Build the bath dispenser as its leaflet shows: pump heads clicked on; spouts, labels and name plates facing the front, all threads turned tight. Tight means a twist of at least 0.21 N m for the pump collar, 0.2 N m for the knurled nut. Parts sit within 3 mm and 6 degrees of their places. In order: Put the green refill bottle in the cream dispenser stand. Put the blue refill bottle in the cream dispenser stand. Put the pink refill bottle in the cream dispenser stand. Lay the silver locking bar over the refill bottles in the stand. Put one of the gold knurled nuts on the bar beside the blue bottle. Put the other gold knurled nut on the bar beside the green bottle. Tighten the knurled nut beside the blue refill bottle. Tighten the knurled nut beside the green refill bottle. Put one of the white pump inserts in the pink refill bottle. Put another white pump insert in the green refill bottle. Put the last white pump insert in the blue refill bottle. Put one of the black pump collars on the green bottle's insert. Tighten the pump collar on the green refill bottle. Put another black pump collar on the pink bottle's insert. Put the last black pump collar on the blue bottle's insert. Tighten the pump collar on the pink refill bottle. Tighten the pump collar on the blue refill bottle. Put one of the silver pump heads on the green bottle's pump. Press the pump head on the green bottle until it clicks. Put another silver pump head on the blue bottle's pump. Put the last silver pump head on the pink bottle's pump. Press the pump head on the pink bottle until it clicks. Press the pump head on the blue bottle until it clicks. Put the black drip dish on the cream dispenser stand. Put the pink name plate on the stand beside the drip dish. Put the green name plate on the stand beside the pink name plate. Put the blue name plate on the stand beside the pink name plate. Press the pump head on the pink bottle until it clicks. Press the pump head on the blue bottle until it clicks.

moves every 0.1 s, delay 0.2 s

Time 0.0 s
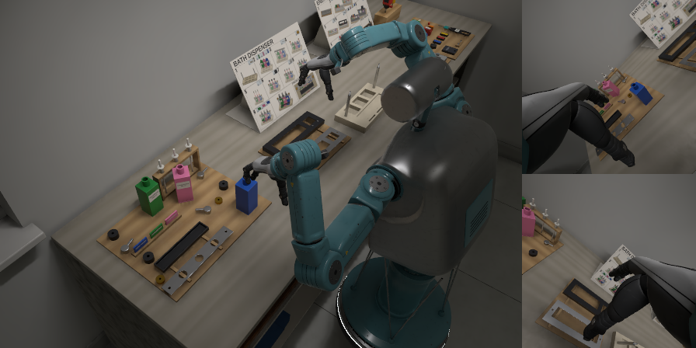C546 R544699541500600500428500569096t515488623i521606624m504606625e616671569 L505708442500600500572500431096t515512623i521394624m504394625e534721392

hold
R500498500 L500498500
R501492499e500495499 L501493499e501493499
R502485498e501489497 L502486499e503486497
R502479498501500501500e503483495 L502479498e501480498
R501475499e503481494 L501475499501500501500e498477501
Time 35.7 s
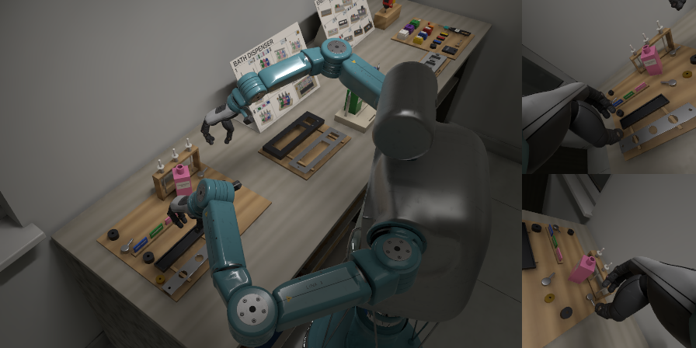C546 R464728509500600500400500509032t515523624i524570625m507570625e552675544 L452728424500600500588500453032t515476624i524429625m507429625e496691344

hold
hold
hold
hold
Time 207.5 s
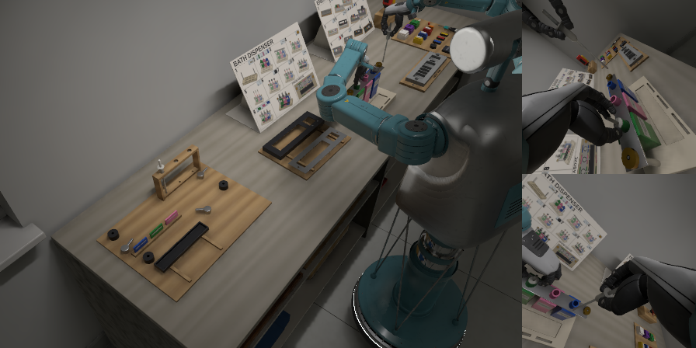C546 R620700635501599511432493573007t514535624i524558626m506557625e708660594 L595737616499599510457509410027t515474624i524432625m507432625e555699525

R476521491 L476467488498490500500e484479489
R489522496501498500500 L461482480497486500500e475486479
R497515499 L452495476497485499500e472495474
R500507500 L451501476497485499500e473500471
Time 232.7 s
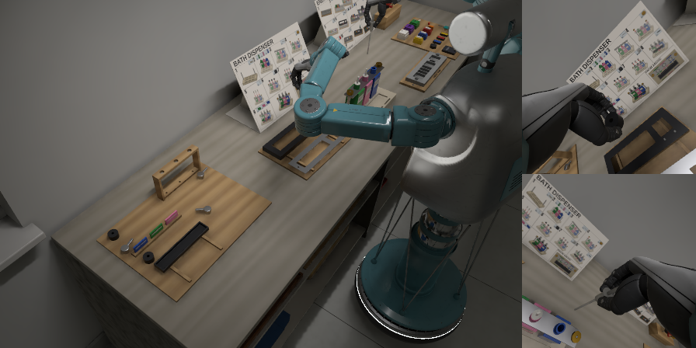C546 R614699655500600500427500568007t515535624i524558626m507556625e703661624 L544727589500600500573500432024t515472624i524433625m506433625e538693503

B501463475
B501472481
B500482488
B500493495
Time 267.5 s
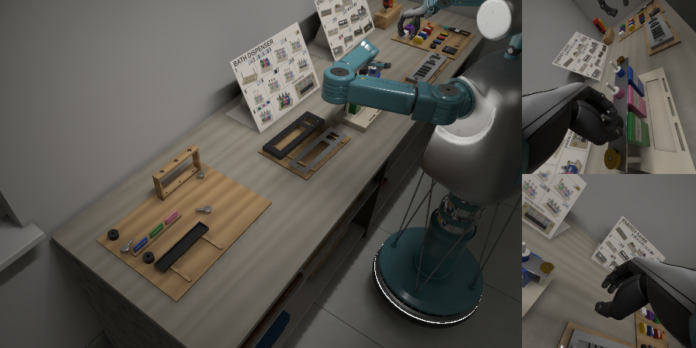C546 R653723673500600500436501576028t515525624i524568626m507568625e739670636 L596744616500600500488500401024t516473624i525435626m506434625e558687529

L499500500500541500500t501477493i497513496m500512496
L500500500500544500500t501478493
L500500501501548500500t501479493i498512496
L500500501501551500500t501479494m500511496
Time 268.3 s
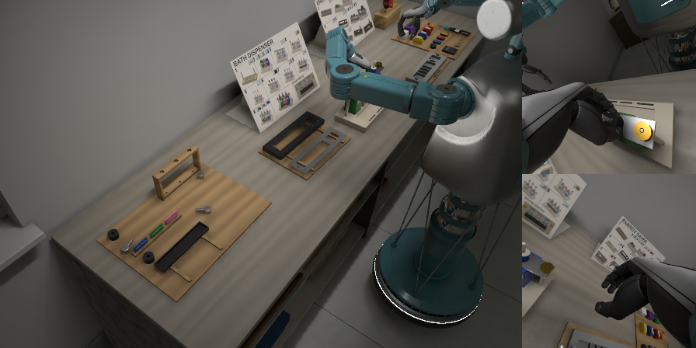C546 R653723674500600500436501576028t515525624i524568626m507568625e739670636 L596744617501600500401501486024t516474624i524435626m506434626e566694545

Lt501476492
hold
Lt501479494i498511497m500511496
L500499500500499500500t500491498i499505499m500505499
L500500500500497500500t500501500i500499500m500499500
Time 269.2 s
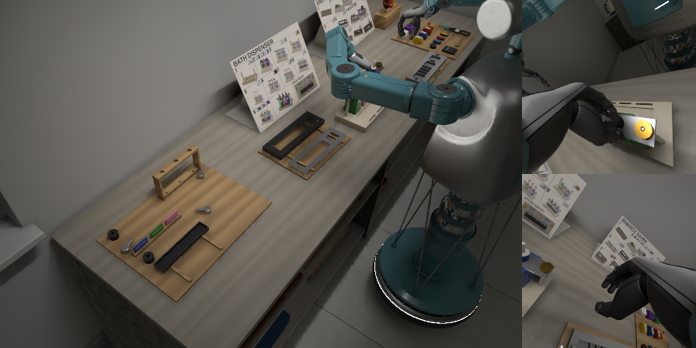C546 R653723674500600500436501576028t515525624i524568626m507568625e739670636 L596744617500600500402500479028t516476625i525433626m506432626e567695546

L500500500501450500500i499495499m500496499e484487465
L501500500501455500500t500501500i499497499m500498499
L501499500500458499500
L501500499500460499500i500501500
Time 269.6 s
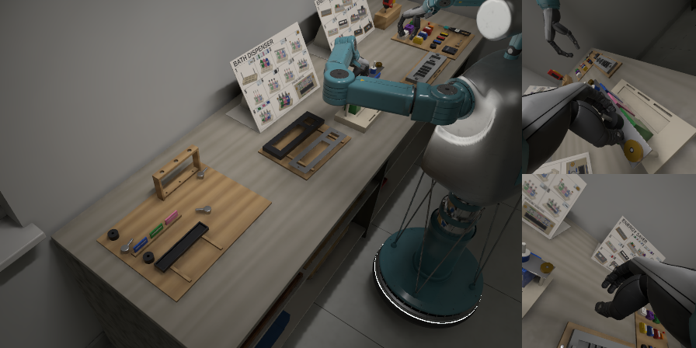C546 R653723673500600500436501576028t515525624i524568626m507568625e739670636 L595744616499600500436499423036t516479625i524428625m506428626e559691533

L501500500500460500500
L500500500500458500500
L500499501501453500500
L500499501501448500500
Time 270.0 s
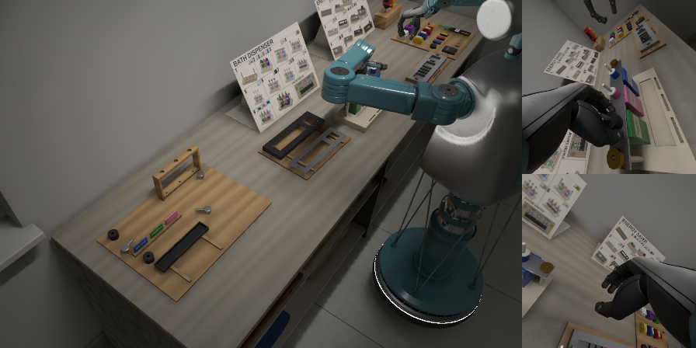C546 R653723673500600500436501576028t515525624i524568626m507568625e739670636 L596744616500600499490499400035t516478625i524428625m506428625e558686529

L500499502501445500500
L501500501500444500500
L501500501499444500500e527504544
L500500501499450501500
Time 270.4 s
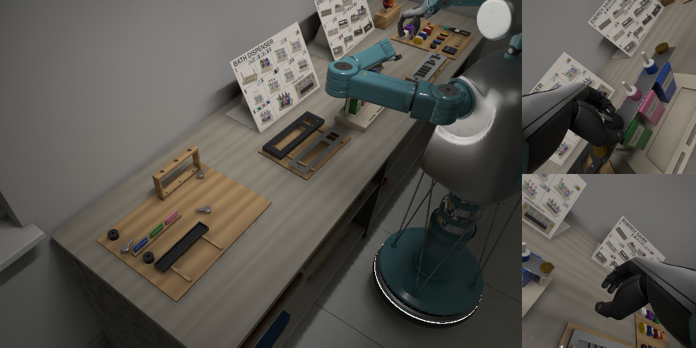C546 R653723673501600500436501576028t515525624i524568626m507568625e739670636 L596744616501600500561500421035t516478625i524429625m506428625e562688539

L501500500499471501500
L501501499
L499500499500498500500
hold
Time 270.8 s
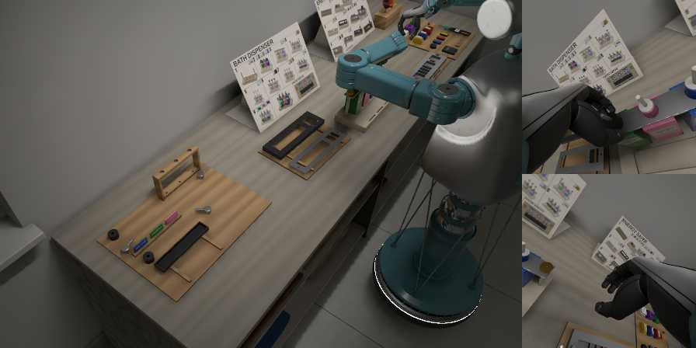C546 R653723674500600500436501576028t515525624i524568626m507568625e739670636 L596744617500600500594500466035t516478625i524429625m506428625e571690553

hold
L500500501500502500500t499496500i500503500m500504500
L500500500500503500500t499495500i500504500m500505500
L500500500500503500500t500495500i500504500
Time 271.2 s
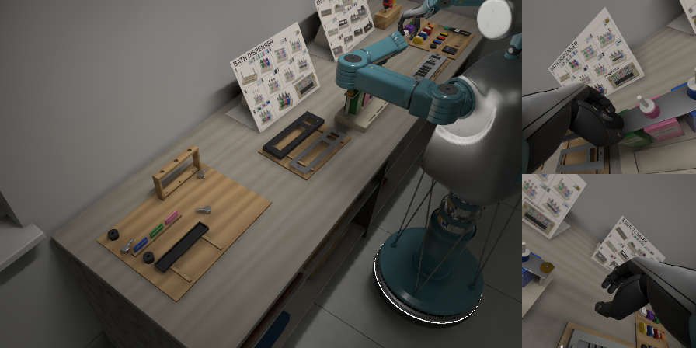C546 R653723674500600500436501576028t515525624i524568626m507568625e739670636 L596744616500600500594500467035t516478625i524429625m506428625e572690553

L500500500500506500500t500495500i500504500m500505500
L500501500500523500500t500500499i500505500m501500500
L500501500500541500500t501490497i499504499m500505498e478493470
L500501499500550500500t501479493i498508497m500509496
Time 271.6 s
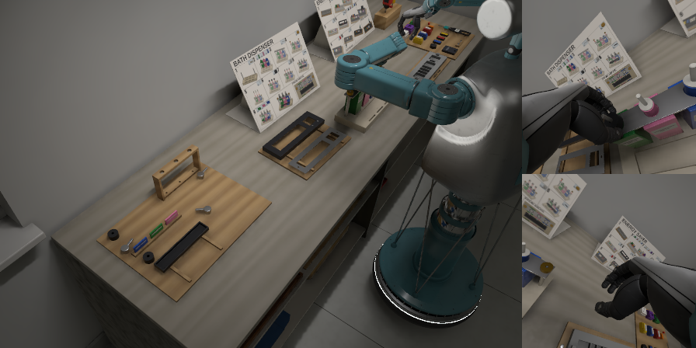C546 R653723674500600500436501576028t515525624i524568626m507568625e739670636 L596744617500600500591500458027t515475625i524433625m506432626e571690552

L500500499500552500500t502470490i498512496m499514495
L500500499500552499500e482496462
L500500499500551499500m500513495
L499500500500548499500i498513496e492494479
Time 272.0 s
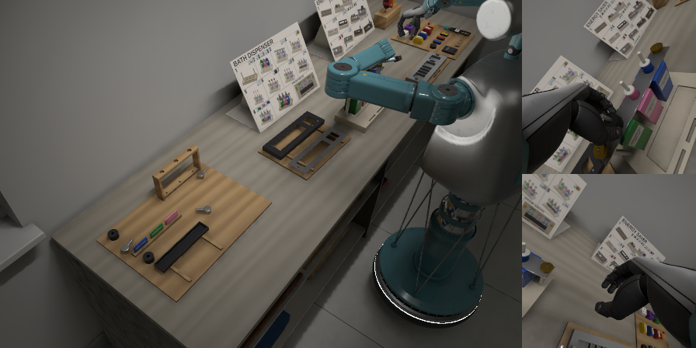C546 R653723674500600500436501576028t515525624i524568626m507568625e739670636 L596744616500600499540500408024t516472624i524433625m506432625e561688538

L499500501500544499500t501474490m500514494
L499500501500542499500
L499500500501541500500
L499500500501541500500
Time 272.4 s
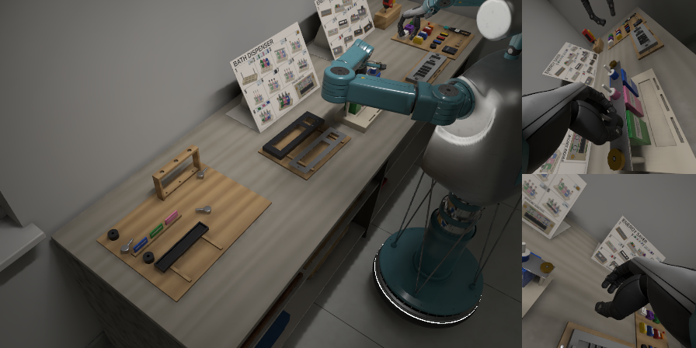C546 R653723674500600500436501576028t515525624i524568626m507568625e739670636 L596744616500600499473499404024t516472624i524433625m506432625e558686529

L500500501500544500500
L500500501500548500500
L500500501500551500500
L500500501500551500500
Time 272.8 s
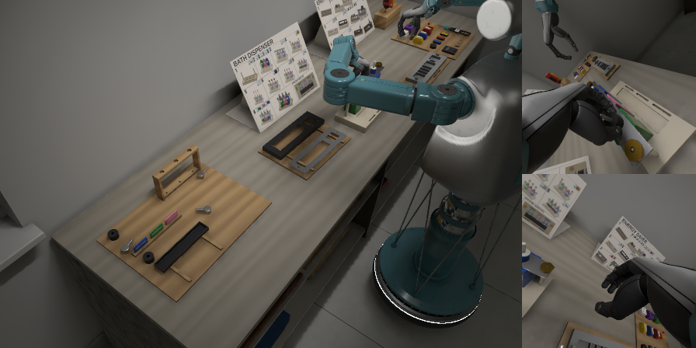C546 R653723673500600500436501576028t515525624i524568626m507568625e739670636 L595744616500600500422500438024t516472624i524433625m506432625e559690533

L501500500500535500500
L501500500500515500500
hold
Lt500475492i498512497m500513495
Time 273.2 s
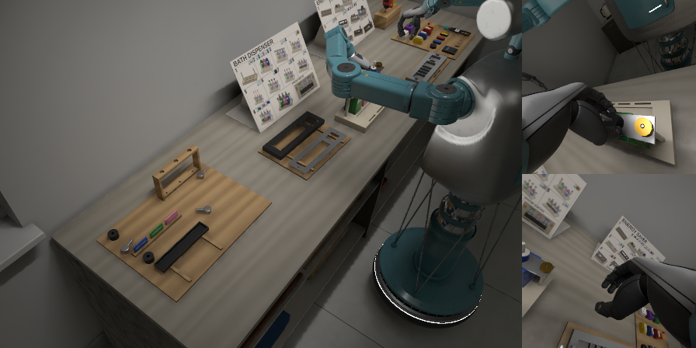C546 R653723674500600500436501576028t515525624i524568626m507568625e739670636 L595744617501600500400501491024t516472624i524433625m506432625e568694547

Lt499483495i499508498m500509497
Lt500493498i499503499m500504499
L500500500500498500500t501500500i500499500m499500500
L500500500500487500500t500501500i500499500m500499500e492496489
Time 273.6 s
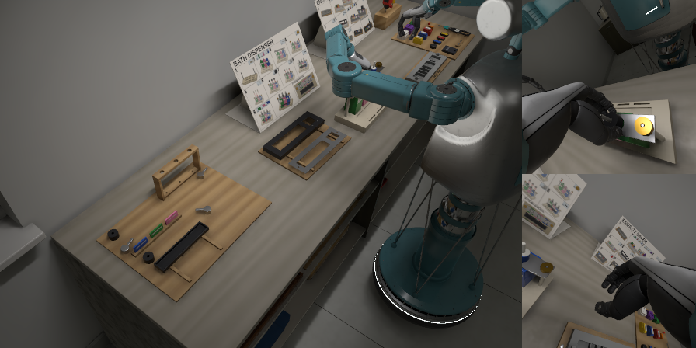C546 R653723673500600500436501576028t515525624i524568626m507568625e739670636 L596744617500600500400500492025t516473624i524433625m506432625e568694548

L500500500500475500500t500501500i500498500m500498500
L499500499499462501500t500501500i500498500m500497500
L500500499500453500500t500502500i500497500m500497500
L500500499500452500500m500499500e484487467
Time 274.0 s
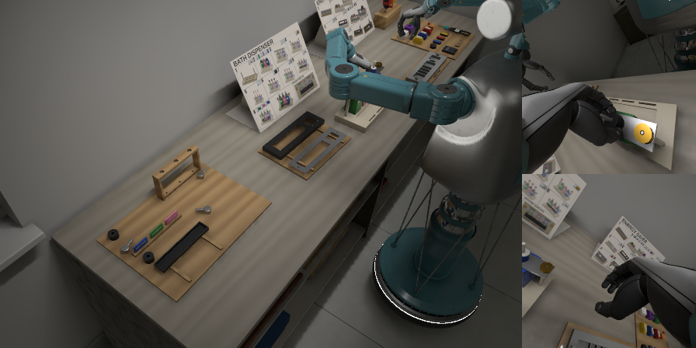C546 R653723674500600500436501576028t515525624i524568626m507568625e739670636 L596744617500600500406500467029t516475624i524431625m506431625e565693544

L500500499500456500500t500503500
L501499500500459499500t500502500
L502500500501460499500
L501500500500460500500
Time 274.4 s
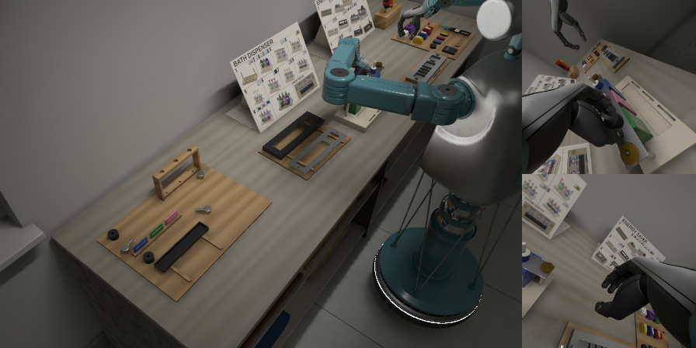C546 R653723673500600500436501576028t515525624i524568626m507568625e739670636 L595744616499600499447499416033t516477624i524428625m506429625e558689531

L500500500500459500500
L500500501500454500500t499500500m500499500
L500499501501449500500
L500499501501445500500
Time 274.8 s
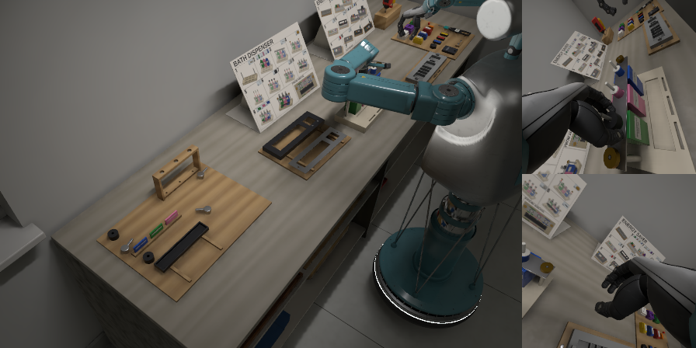C546 R653723673500600500436501576028t515525624i524568626m507568625e739670636 L596744616500600499503499400034t516478624i524428625m506429625e558686530

L500499501501444500500
L500500501500444500500e526504544
L500500501499448501500
L501500500499466501500
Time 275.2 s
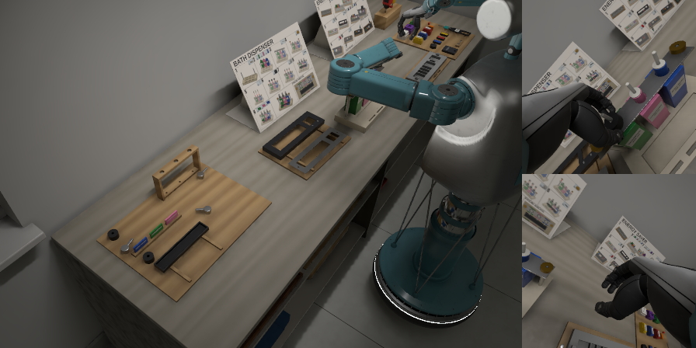C546 R653723673501600500436501576028t515525624i524568626m507568625e739670636 L596744616501600500573500432035t515478624i524428625m506428626e564688542

hold
hold
hold
hold
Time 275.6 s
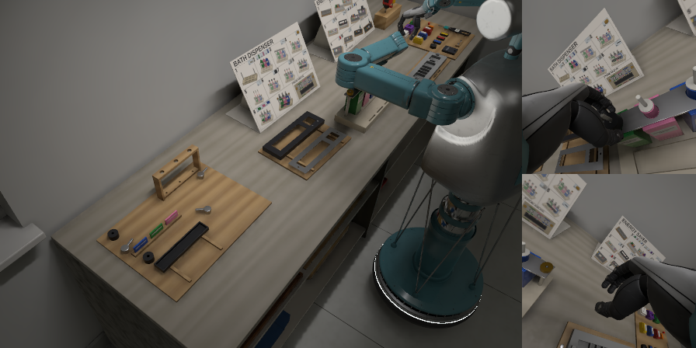C546 R653723673500600500436501576028t515525624i524568626m507568625e739670636 L596744616500600500594500466035t515478624i524428625m506428626e572690553

hold
L499500500500501500500t500495500i500505500m500505500
L499500500500502500500
L500500500500502500500i500505500m500505500
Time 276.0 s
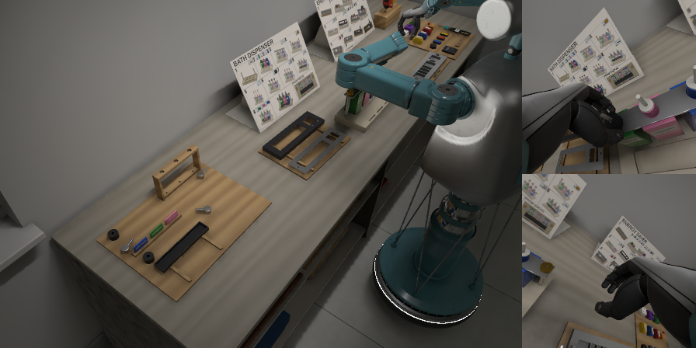C546 R653723674500600500436501576028t515525624i524568626m507568625e739670636 L596744616500600500594500466035t515478624i524428625m506428626e572690553

L500500500500506500500t500501500m500505500
L500500500500523500500t501490498i499505499m500505498
L500500500500541500500t502479494i498509497m500509496e479493470
L500500500500550499500t502474492i498511497m500510495
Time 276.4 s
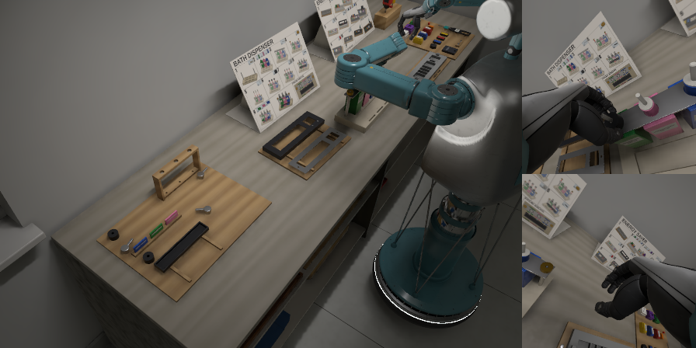C546 R653723674500600500436501576028t515525624i524568626m507568625e739670636 L596744617500600500591500458028t515476624i524433626m506433626e571689552

L500500499500552499500
L500500499500553499500t502474491i498513496m500512495e482497462
L500500500500552500500
L500500500500547499500t501474491e492492479
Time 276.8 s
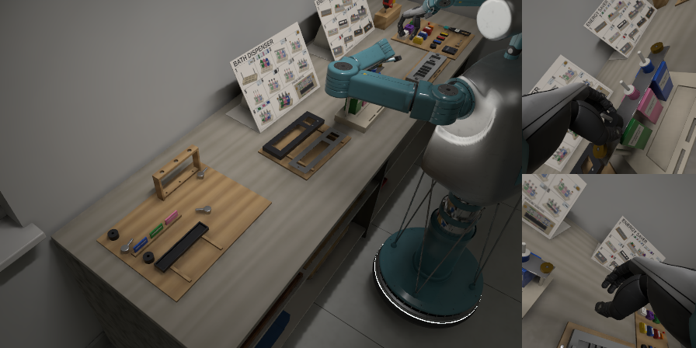C546 R653723673500600500436501576028t515525624i524568626m507568625e739670636 L596744616500600499540499408024t516473624i524433625m506433625e562688538

L499500500500542499500
L499499501501540500500
L499499501501540500500
L500499501501539500500
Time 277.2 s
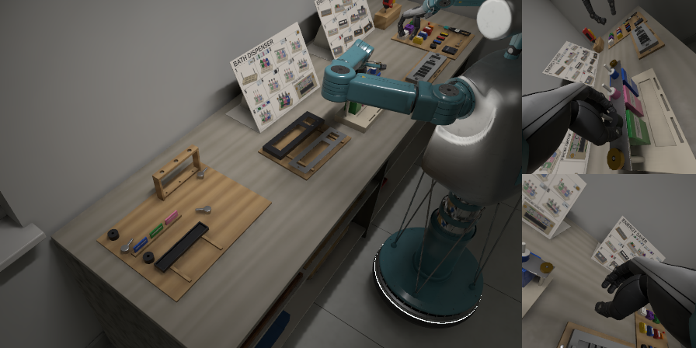C546 R653723674500600500436501577028t515525624i524568626m507568625e739670636 L596744616500600499474499403024t515473624i524433625m506433625e558685529

L500500500500543500500e507522516
L500500500500549500500
L501500500500552500500
L501500500500552500500
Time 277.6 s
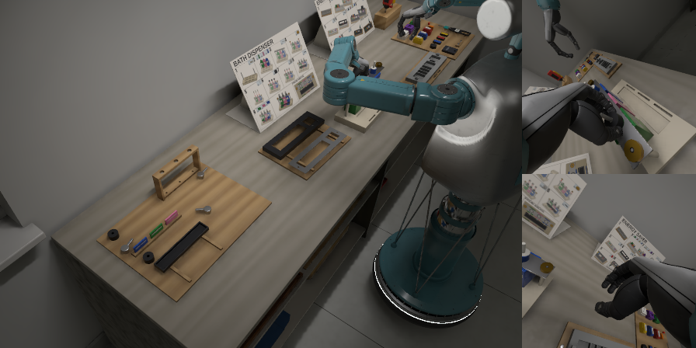C546 R653723673500600500436501576028t515525624i524568626m507568625e739670636 L595744616500600500424500435024t517473624i524433625m506434625e559691533

L502499499500538500500t494474490m500510496
L500500499500483500500
L499500499500470501500t491475491i499515496m501508497
hold
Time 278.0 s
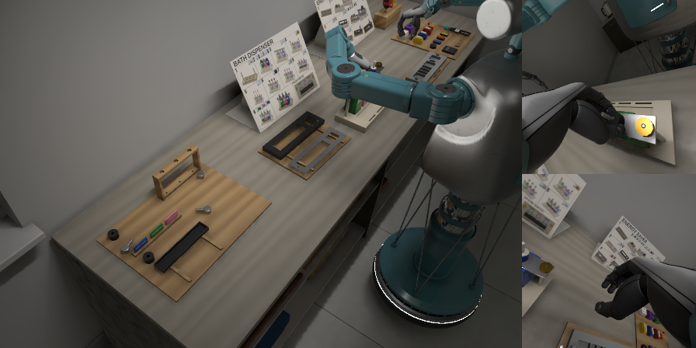C546 R653723674500600499436501576028t515525624i524568626m507568625e739670636 L596744617500600500401500485023t522472624i523432625m505436624e568695547

hold
hold
hold
L500499499500506500500t498473490i497515495m500512495e502496505
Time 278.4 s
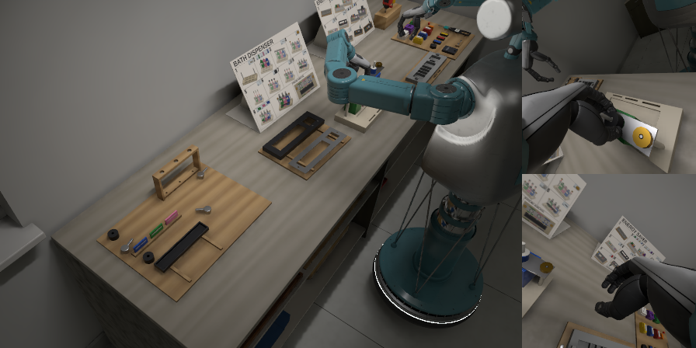C546 R653723674500600499436501576028t515525624i524568626m507568625e739670636 L595744617500600500407500462024t516472624i525433625m506434625e564695541

L501499499500512501500t498472489i497516495m499513495
L501499500500514501500
L501499500500515500500t497471488m500513495
L501499499500515500500t496470488i498517495
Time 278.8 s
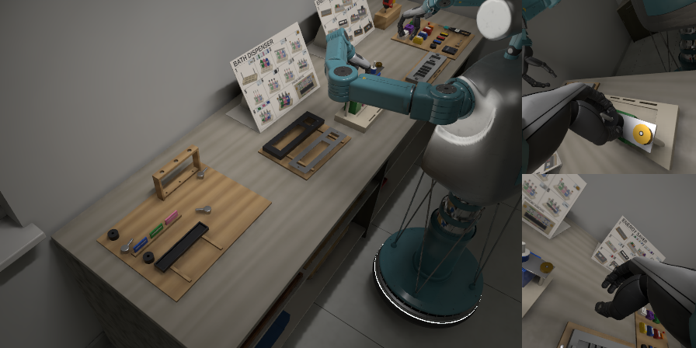C546 R653723674500600500436501576028t515525624i524568626m507568625e739670636 L595744617499600500404500472024t517472624i524433625m505435625e564694542

L501499499499514500500
L500500500500495500500i498517494
Lt493470488
hold
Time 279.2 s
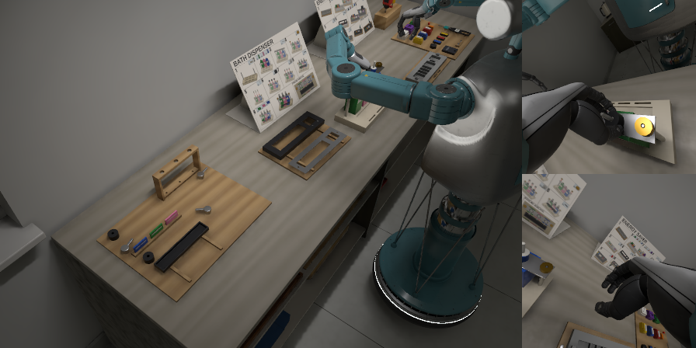C546 R653723674500600500436501577028t515525624i524568626m507568625e739670636 L596744617500600500401500488023t519472624i524432626m505435625e568695548

hold
hold
Lt495471488i497516495m500512495
L500499499499503500500t494472489m500511495
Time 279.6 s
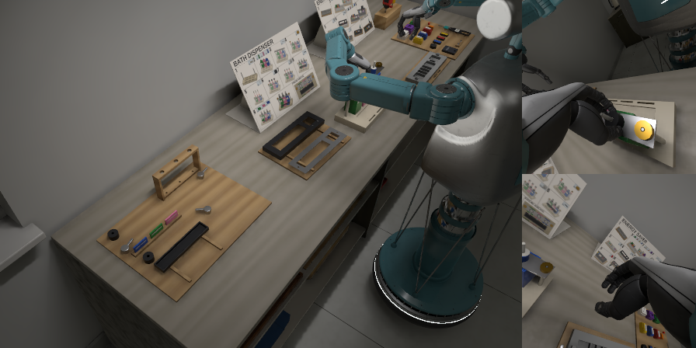C546 R653723674500600500436501576028t515525624i524568626m507568625e739670636 L595744617500600501402500479023t517472624i525433625m506435625e566695545

L501499499499508500500
L501499499499512500500
L501499499500513500500
L501499499500511500500
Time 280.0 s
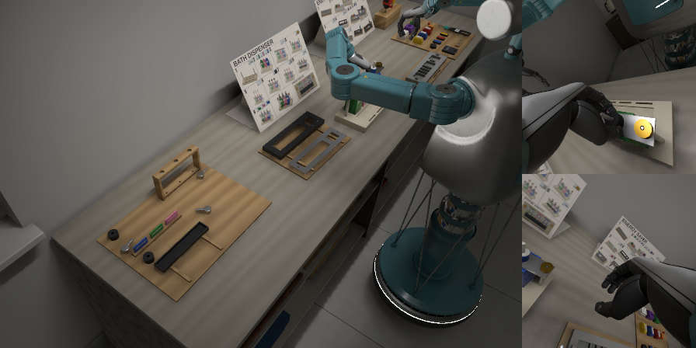C546 R653723674500600500436501576028t515525624i524568626m507568625e739670636 L595744617500600500401500486023t517472624i524432625m505435625e567695546

hold
Lt493471488
hold
L500500500500500500500
